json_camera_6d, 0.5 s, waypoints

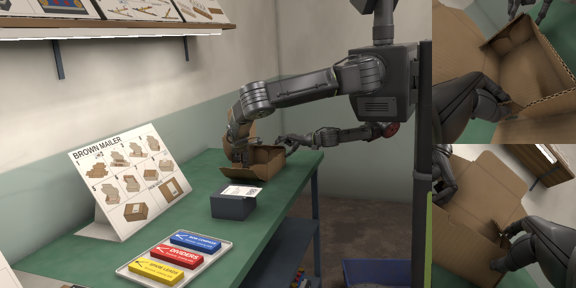R 285 29 1655, -58 68 45, -66 -72 24, 54, tips 12 15 106, 18 83 106, 5 80 106, -8 33 53, -18 33 48. L 116 98 1547, 9 97 24, -8 25 -96, 0, tips 10 -33 104, 20 -41 105, 5 -44 104, -9 -36 47, -18 -35 43. Base. Camera 517, -9 -97 -24
{"right": {"position": [0.285, 0.029, 1.655], "rotation": [-0.484, 0.157, -0.861, -0.656, -0.716, 0.239], "gripper": 0.054, "thumb": [0.012, 0.015, 0.106], "index": [0.018, 0.083, 0.106], "middle": [0.005, 0.080, 0.106], "ring": [-0.008, 0.033, 0.053], "little": [-0.018, 0.033, 0.048]}, "left": {"position": [0.116, 0.098, 1.547], "rotation": [0.992, -0.071, -0.103, -0.082, 0.250, -0.965], "gripper": 0.000, "thumb": [0.010, -0.033, 0.104], "index": [0.020, -0.041, 0.105], "middle": [0.005, -0.044, 0.104], "ring": [-0.009, -0.036, 0.047], "little": [-0.018, -0.035, 0.043]}, "base": [0.000, 0.000, 0.000]}

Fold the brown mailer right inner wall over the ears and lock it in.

{"right": {"position": [0.283, 0.031, 1.656], "rotation": [-0.479, 0.154, -0.864, -0.664, -0.708, 0.242], "gripper": 0.048, "thumb": [0.012, 0.015, 0.106], "index": [0.021, 0.077, 0.108], "middle": [0.006, 0.077, 0.107], "ring": [-0.008, 0.033, 0.053], "little": [-0.017, 0.033, 0.048]}, "left": {"position": [0.117, 0.107, 1.547], "rotation": [0.991, -0.077, -0.106, -0.085, 0.242, -0.966], "gripper": 0.000, "thumb": [0.018, -0.067, 0.085], "index": [0.015, -0.025, 0.097], "middle": [0.004, -0.027, 0.095], "ring": [-0.009, -0.037, 0.047], "little": [-0.018, -0.034, 0.044]}, "base": [0.000, 0.000, 0.000]}
